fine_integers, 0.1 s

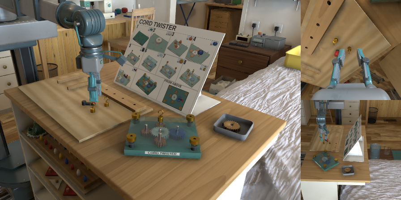R 707 33 78, 0 0 -100, 65 -76 0, 35. Base. Camera 1342 -390 430, -61 66 -44, 73 69 2
70692,3293,7796,-29465,-10890,-84,3484,0,0,0

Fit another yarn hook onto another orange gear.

69073,2795,7493,-29465,-10894,-10,3487,0,-18,0
